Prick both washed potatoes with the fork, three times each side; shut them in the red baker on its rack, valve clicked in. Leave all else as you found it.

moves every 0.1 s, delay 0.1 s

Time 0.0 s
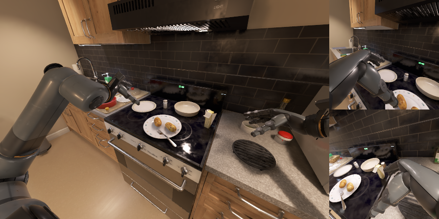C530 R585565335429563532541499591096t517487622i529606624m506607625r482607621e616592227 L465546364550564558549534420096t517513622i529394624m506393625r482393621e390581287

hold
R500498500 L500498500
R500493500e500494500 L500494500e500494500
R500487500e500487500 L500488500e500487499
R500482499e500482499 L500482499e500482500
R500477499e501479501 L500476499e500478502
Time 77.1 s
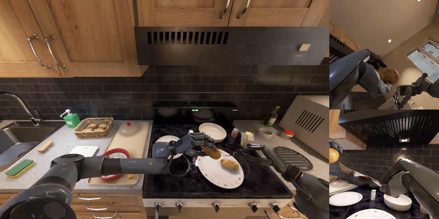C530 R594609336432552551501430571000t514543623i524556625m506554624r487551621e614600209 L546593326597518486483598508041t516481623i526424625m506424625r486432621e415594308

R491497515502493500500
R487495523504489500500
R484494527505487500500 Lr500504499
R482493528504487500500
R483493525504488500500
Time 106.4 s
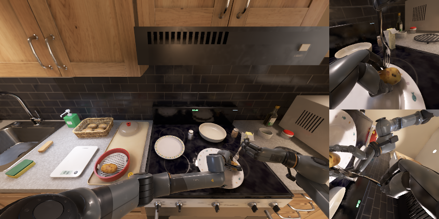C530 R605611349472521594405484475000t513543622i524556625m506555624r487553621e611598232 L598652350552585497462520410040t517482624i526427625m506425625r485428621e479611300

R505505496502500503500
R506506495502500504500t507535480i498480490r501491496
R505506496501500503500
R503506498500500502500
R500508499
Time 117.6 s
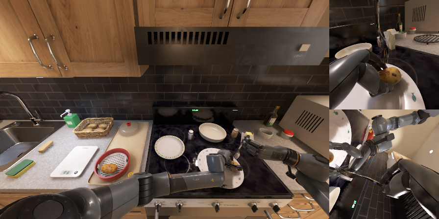C530 R606607349470517594406481473000t512543622i524556624m506555625r487554621e612597232 L598652350552585497462520410040t518483624i526427625m506425624r485429621e479611300

R513510495502500504500 Lt503459485r500505499
R505513498
R499516500
R497514500
R499509500
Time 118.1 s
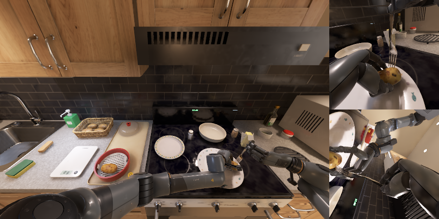C530 R611613347469513594407477472000t512543622i524556624m506555625r487554621e609599234 L598652350552585497462520410040t518483624i526427625m506425624r485429621e479611300

R499507499499501500500
hold
R499507499499500500500
hold
R499508500
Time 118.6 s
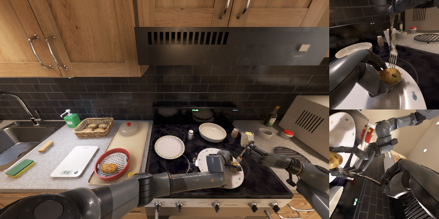C530 R611614347469513594407476473000t512543622i524556624m506555625r487554621e609600234 L598652350552585497462520410040t517483624i526428625m506425624r485429621e479612300

R499508500
R499508500 Li499522494r500506498
R499509500
hold
R499510500 Lt505458486r499505499
R499511500
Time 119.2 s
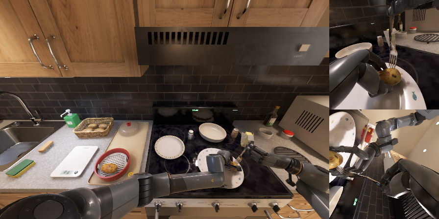C530 R611614347469512594407476473000t511543622i524556624m506555625r487554621e609600235 L598652350552585497462520410040t516483623i526428625m506425624r485428621e479612300

R499513500
R499514500
hold
R499511500
hold
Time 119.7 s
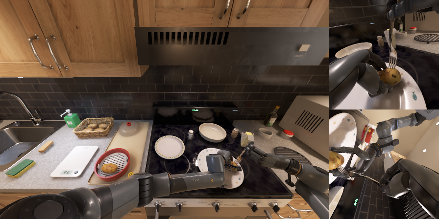C530 R611615347469512594407476473000t511543622i524556624m506555625r487554621e609600236 L598652350552585497462520410040t516483624i526428625m506425624r485428621e479612300

R499510500
hold
Lt507458485r499505499
R499510500
R499511500
hold
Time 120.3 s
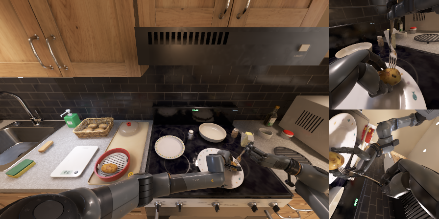C530 R611616347469512594407476473000t511543622i524556624m506555625r487554621e609600235 L598652350552585497462520410040t516483624i526428625m506425624r485428621e479612300

R499512500
Li499522493r499505499
Li499522493r499505499
Li499522493r499505499
Lr499505499
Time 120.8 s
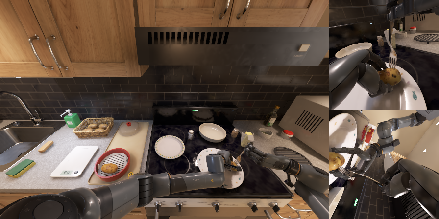C530 R610616347469512594407476473000t511543622i524556624m506555625r487554621e608600236 L598652350552585497462520410040t516483624i526428625m506425624r485428621e479612301

Li499521494r499505499
R500510500 Lr499505499
Lr499505499
Lr499505499
R500507500 Lr499505499
R500503500 Lt507458486r499505499
R501494500 Lr499504499
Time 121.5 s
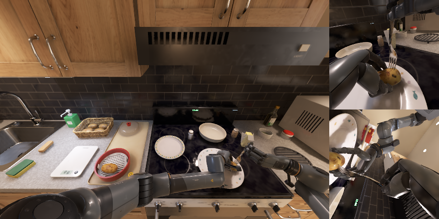C530 R610616347469512594407476473000t511543622i524556624m506555625r487554621e608600236 L598653350552585497462520410040t516483624i526428625m506425624r485428621e479612300

R502484499 Lt507458485r499504499
R502479498 Li499522493r499504499
R502478498 Li499522493r499504499
R505481498 Li499523493r499504499
R511484496 Lt503459486r499504499
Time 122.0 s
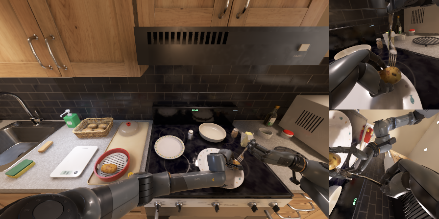C530 R611608347469514594407476473000t512543622i524556624m506555625r487554622e610598233 L599650350553585497461521410040t519483623i526427625m506425624r485429621e478611301

R520488492498500501500 L499500501r499503500
R527482491497501503500 L497495501r499503500
R523481497492502510500 L491484503t503459486r499504499
R515483504485503516500 L483474504501501499500r499505499
R507488510480505521500 L476467502505504496500r499505499
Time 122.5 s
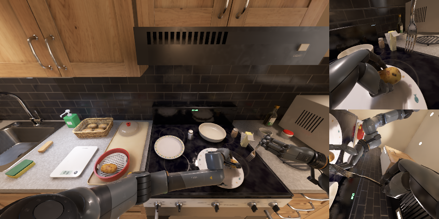C530 R622599344469519593410464478000t512543622i524556624m506555625r487554622e613593234 L595647351552585497462520410040t519483624i526427625m506425624r485429621e476611302

R502493512478506523500 L471464498509507493500t502459486r499504499
R500499510478506524500 L467463489514511488500r499504499e448509501
R499503507478506525500 L465463481519516484500r499504499
R497506504478506525500 L463464477522518482500i499523494r499504499
R495509502478506524500 L462465477522518481500i499523494r499504499
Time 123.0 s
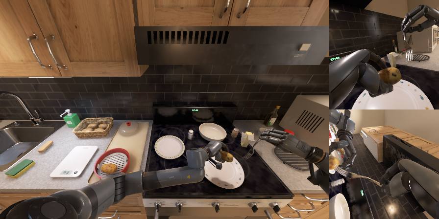C530 R624598349465540585432427506000t512543622i524556624m506555625r487554622e613592236 L581629347567575504453545424040t518483623i526427625m506425624r485429621e452615303

R493512499478506525500 L462466477522519481500i499523494r499504499
R490515495478505525500 L462467478523519481500r499504499
R486516492478505524500 L463467479523519481500r499504499
R482516489477506524500 L463467479522519481500r499504499
R476515484478506525500 L464467480522518482500r499504499
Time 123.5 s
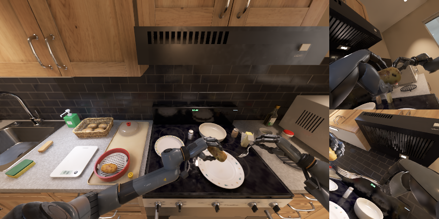C530 R617607347449554567477416550000t512543622i524556624m506555625r487554622e614596227 L559606334591541501460588474040t518483623i526427625m506425624r485429621e432621288

R470513480479505524500 L466469482521517483500t503459486r499504499
R464507478483504519500 L473475486516514486500r499504499
R463501479488503513500 L483484491510510490500r499504499
R470497484494501507500 L492492496505506495500i499523493r499504499
R480494490 L498497499502502498500i499523493r499504499
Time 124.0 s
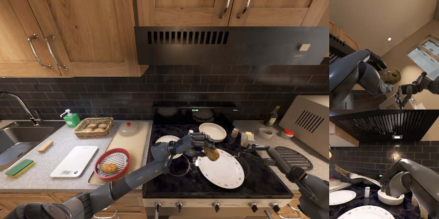C530 R601611337435553555508433574000t512543622i524556624m506555625r487554622e615597208 L546593326597520488481598508040t517483623i526427625m506425624r485428621e427620287

R490496496 Li499523493r499504499
R496499499500500500500 Li499523494r499504499
Lt503459486i499523493r499504499
Li499523493r499504499
Li499523493r499504499
Li499522493r499504499
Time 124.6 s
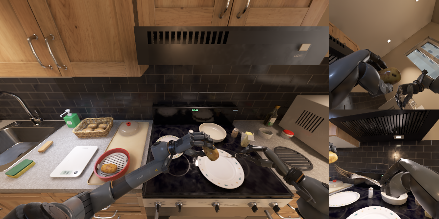C530 R595609334434552554510434575000t512543622i524556624m506555625r487554622e615597204 L546592326597518486483598510040t517483623i526427625m506425624r485428621e427620287

Lt503459486i499522493r499504499
R497499501 Li499522493r499504499
R493498503501501501500 Li499522494r499504499
R490498508502503502500 L499500500i499522494r499504499
R489498512503504502500t508536479i498479490 Li499522494r499504499
R489497510503503501500 Li499522494r499504499
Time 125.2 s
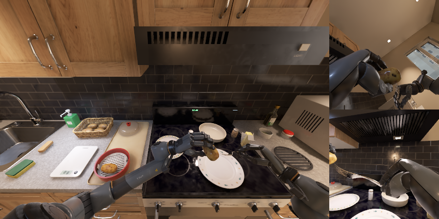C530 R593609336434550556512434574000t512543622i524556624m506555625r487554622e614599205 L545592326597518486483598510040t517483623i526427625m506425624r485428621e427620287

R491498505 Li499522494r499504499
R493498500501501501500 Li499522494r499504499
R494497497 Li499522494r499504500
R494497497 Li499522493r499504500
R494498497 Li499522493r499504499
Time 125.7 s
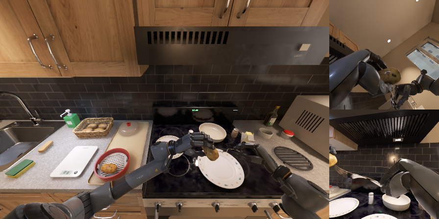C530 R588607338436548560516431571000t512543622i524556624m506555625r487554622e611603206 L545592326597519486483598510040t517483623i526427625m506425624r485428621e427620287

R494498497 Li499522493r499505499
R494497497 Li499522494r499505499
R494497497 Li499522494r499504499
R494498497 Li499522494r499504499
R494498497 Li499522494r499505499
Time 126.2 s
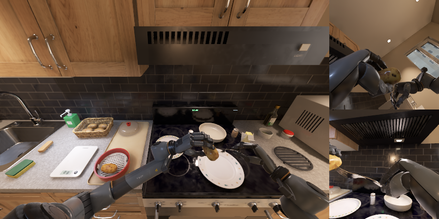C530 R584606337436548560516431571000t512543622i524556624m506555625r487554622e611603204 L545592326597518486483598510040t517483623i526427625m506425624r485428621e427620287

R494498497 Li499522494r499504499
R493497497 Li499522494r499504499
R493497497 Li499522494r499504499
R493497498 Li499523494r499504499
R492497498 Li499523494r499504499
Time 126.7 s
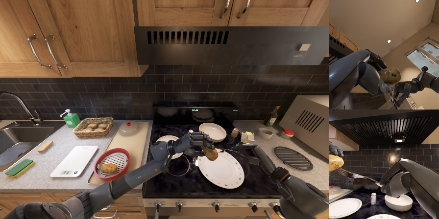C530 R583606336436548560516432571000t511543622i524556624m506555625r487554622e611603203 L545592326597518486483598510040t517483623i526427625m506425624r485428621e426620287

R492497498 Li499523493r499504499
R492497498 Li499523493r499504499
R491496498 Li499523493r499504499
R491496497 Li499523494r499504499
R491496497 Li499523494r499504499
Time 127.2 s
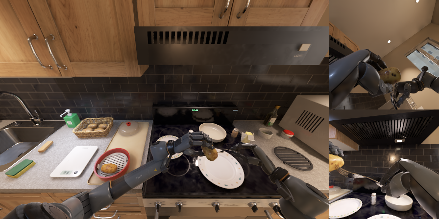C530 R582606336437548560516432571000t511543622i524556624m506555625r487555622e611603202 L544592326597518486483598510040t518482623i526427625m506425624r485428621e426620287

R491496498 Li499523494r499504499
R490496498t511536479i498478489r501493497 Li499523493r499504499
Lt502460486i499523493r499504499
R491497498 Lt503459486i498524493m500514497r500505499
R491497498
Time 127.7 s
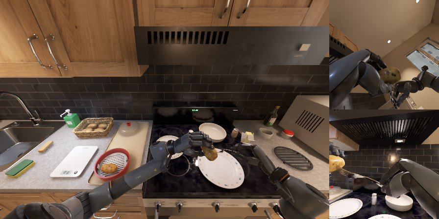C530 R581605335437548561516432571000t511543622i524556624m506555625r487555622e611603202 L544592326597518486483598510040t518482623i526427624m506425624r485428621e426620287

R491497498
R491496497
R490496497
hold
hold
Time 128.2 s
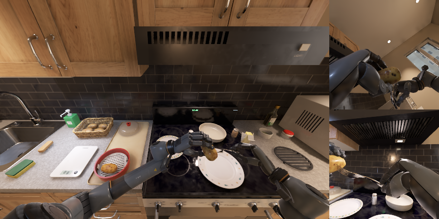C530 R581605335437548561517432571000t511543622i524556624m506555625r487555622e611603201 L544592326597518486483598510040t518482623i526427624m506425625r485428621e426620287

R490497498
R490496498
hold
R490496498
hold
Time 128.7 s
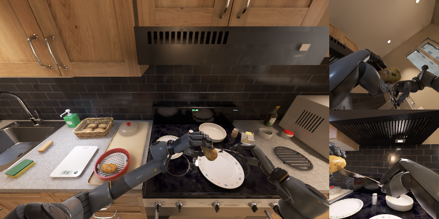C530 R580605335437548561517432571000t511543622i524556624m506555625r487554622e611603201 L544591326597518485483598510040t518482623i526427624m506425625r485428621e426620287

R490496497
hold
hold
R490496498
hold
hold
R490496498
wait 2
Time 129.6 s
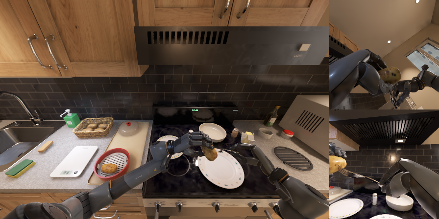C530 R580605334437548561517432572000t511543622i524556624m506555625r487554622e611603201 L544591326597518485483598510040t518482623i526426624m506425625r485428621e426620287

R499499500501499500500
R500500502501498500500
R507503505
R516506509
R520508509500499500500
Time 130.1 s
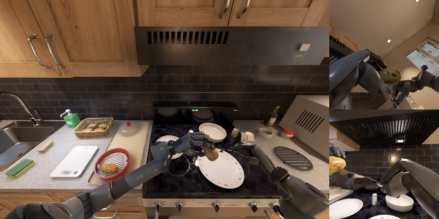C530 R582605336436548560516432571000t512543622i524556624m506555625r487554622e611603203 L545592326597519486483598510040t518483623i526427625m506425625r485428621e427620287

R520509506499501500500
R513511498497503503500
R501512490496504507500 Lt506458485m500514496r500506499
R494508488497504506500
R491503490498502504500
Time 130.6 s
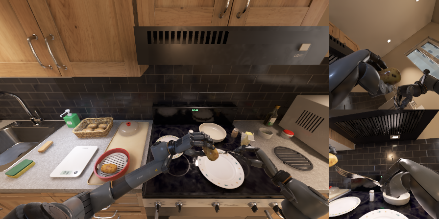C530 R587611335435546560522436573000t512543622i524556624m506555625r487555622e610604203 L545592326597518486483598510040t517483624i526428625m506425625r485428621e427620287

R487498493
R485494494499500501500
R488493496
R490494496
R491495497
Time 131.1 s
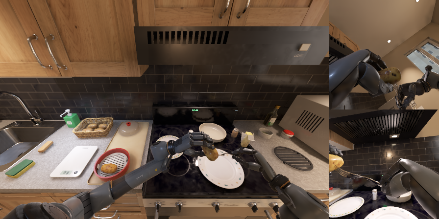C530 R582610332435545560525438574000t511543622i524555624m506555625r487555622e609605198 L545592326597518486483598510040t519483623i526427625m506425625r485429621e427620287

R492496498
R492496499
hold
R492496499
R491495498
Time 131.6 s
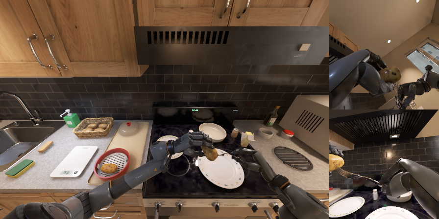C530 R581609332435546560526438574000t511543622i524556624m506555625r487555622e609605197 L544592326597518486483598510040t520482623i526426625m506425625r485429621e426620287

R491495498 Lt501460486i498526493r500506498
R491495498
R491495498
R491495499
R491495499
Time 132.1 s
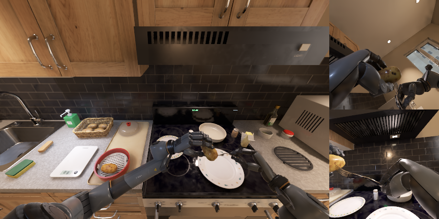C530 R580609331435546560526438574000t511543622i524556624m506555625r487555622e609605197 L544591326597518485483598510040t521482623i526426625m506425625r485429621e426620287

R490494498
hold
R490495498
hold
hold
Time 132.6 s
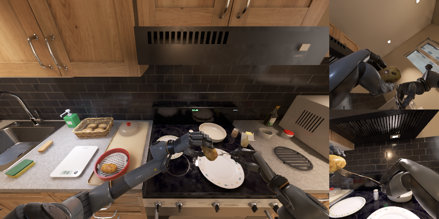C530 R579609331435546561526438574000t511543622i524556624m506555625r487555622e609605197 L544591326597518485483598510040t521482623i526426625m506425625r485429621e426620287

hold
R495497500
R500499502
R510504505
R519508508
R521510508
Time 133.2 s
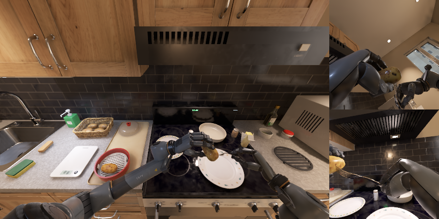C530 R581609332434545560525438574000t512543622i524556624m506555625r487555622e609605198 L545592326597519486483598510040t520482623i526426625m506425625r485430621e427620287

R520507508501501498500 Li498523493m500513496
R513493512504499492500
R501475516507495486500 Lt504458485r500505499
R496475513506495487500
R493483507504497492500
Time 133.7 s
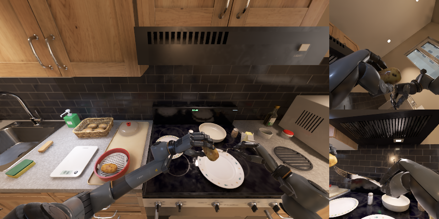C530 R588605339437549560512430570000t512543622i524555624m506555625r487555622e612602206 L545592326597518486483598510040t518483624i526427625m506426625r485430621e427620287

R487490499502498496500
R484493493
R487496492 Lt505458485
R488496494
R489498497
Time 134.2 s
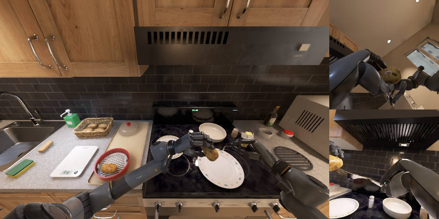C530 R583602339439552561507428569000t511543622i524555624m506555625r487555622e614600206 L545592326597518486483598510040t520483624i526427625m506426625r485430621e426620287

R491498498
R491498498
R491497497
R490497497
R490497497 L505502501t499459486i498525493m500513496r500505499
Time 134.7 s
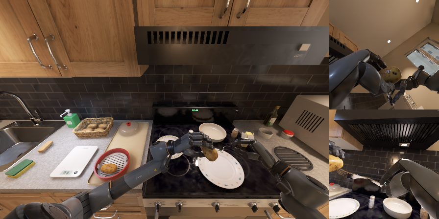C530 R582601338440552561508428569000t511543622i524555624m506555625r487555622e614600205 L544592326597518486483598510040t522482623i526426625m506426625r485431621e426620287

hold
R491498497
R490498497
R490497497
R489497497
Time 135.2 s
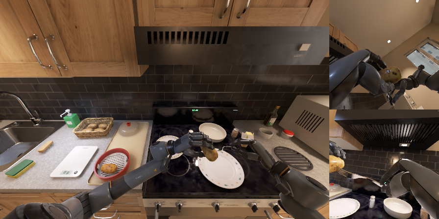C530 R581601338440552561508428569000t511543622i524556624m506555625r487555622e614600205 L544592326597518486483598510040t521482623i526426625m506426625r485431621e426620287

R489497497
R489497497
R489497497
hold
hold
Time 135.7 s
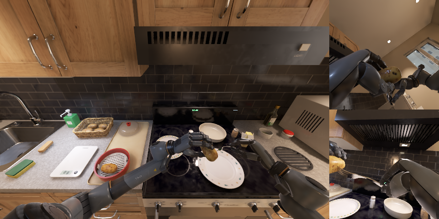C530 R580601337440552561508428569000t511543622i524556624m506555625r487555622e614600205 L544592326597518486483598510040t522482623i526426625m506426625r485431621e426620287

hold
R494498499
R499500501
R509503506
R519505510
R525507511
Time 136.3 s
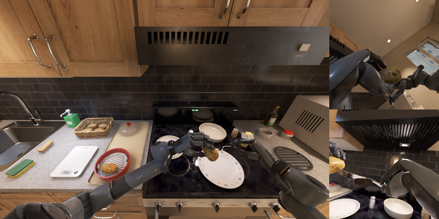C530 R583601339438551560507427568000t512543622i524555624m506555625r487555622e614600206 L546593326597519486482598510040t519483624i526427625m506426625r485430621e427620287

R528509510501502499500e498504509 Lt504458485i498523493r500507498
R528512504503504497500e493510503
R519513496506504495500 L495498501500499500500
R519520489510508490500 L488497507498495500500
R521526485511513487500 L479496515496490501500
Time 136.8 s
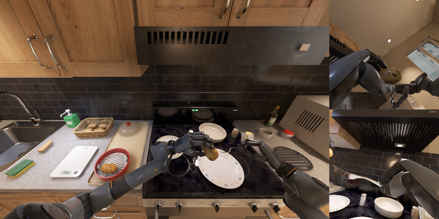C530 R595608341445550566505422563000t513543622i524555624m506555625r487555622e611603209 L544592327598518488483598509040t519484624i526428625m506426625r485430621e426620287

R523529481508520486500 L466495525494483502500
R524528478503526486500 L456495534492476504500t505457485r500506499
R524527474496523484500 L454499537491472507500
R523526473490518484500t507536479 L457504538490470508500
R520524482493517489500 L463510538489469509500
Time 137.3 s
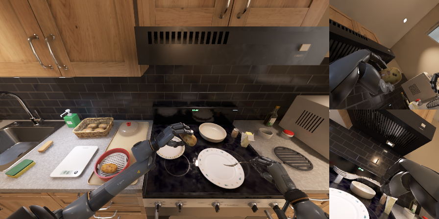C530 R610624329489557581504419558000t513543622i524555624m506555625r487555622e595618194 L524591345593528524475596486040t520484624i526428625m506426625r485431621e415619274

R515522492499517494500 L469513539488469510500
R508521498502517500500 L469512538486471508500
R502521501504517505500 L466511537485472506500
R499518501504514506500 L462508534485472505500
R498513500502509504500 L459505530484473503500e495495507
